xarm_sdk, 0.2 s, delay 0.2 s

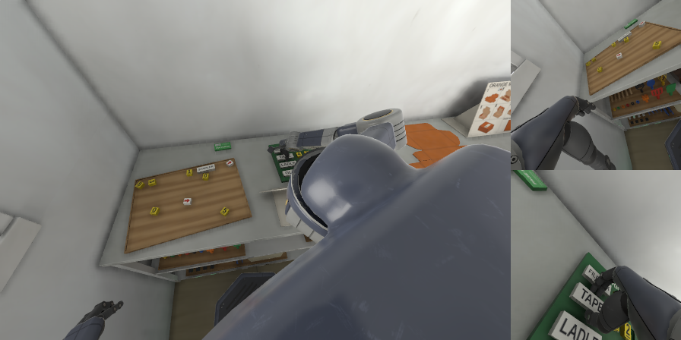R 394 -620 31, -10 -14 -98, 82 -57 -1, 31, tips 15 23 124, 24 69 125, 6 69 125, -10 43 56, -22 42 51. L 280 210 153, 0 0 -100, -94 33 0, 96, tips 15 12 123, 21 -106 124, 4 -106 125, -13 -107 122, -28 -104 102. Base. Head -47 52. Camera 83 -57 706, 42 -45 -79, -73 -69 0
right.set_servo_cartesian([394.1, -620.4, 31.4, -179.7, 10.0, 55.3])
right.set_gripper_position(274)
right.move_thumb(14.9, 23.3, 124.0)
right.move_index(23.8, 69.2, 124.8)
right.move_middle(6.5, 69.4, 124.7)
right.move_ring(-10.4, 42.7, 56.0)
right.move_little(-21.7, 41.6, 51.3)
left.set_servo_cartesian([279.8, 210.1, 153.4, 180.0, 0.1, -109.2])
left.set_gripper_position(850)
left.move_thumb(15.0, 12.0, 123.1)
left.move_index(21.1, -105.7, 124.2)
left.move_middle(4.0, -106.2, 125.3)
left.move_ring(-12.6, -106.9, 121.5)
left.move_little(-28.2, -104.4, 102.2)
base.move(0.0, 0.0, 0.0)
head.move(-46.7, 52.0)

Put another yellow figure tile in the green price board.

right.set_servo_cartesian([407.7, -595.0, 65.0, -179.6, 10.4, 54.3])
right.set_gripper_position(317)
right.move_thumb(15.0, 21.2, 124.1)
right.move_index(23.8, 72.3, 124.8)
right.move_middle(6.5, 72.5, 124.8)
right.move_ring(-10.3, 40.4, 62.4)
right.move_little(-21.7, 39.6, 55.3)
left.set_servo_cartesian([279.7, 210.2, 153.4, 180.0, 0.0, -109.2])
head.move(-46.6, 52.0)
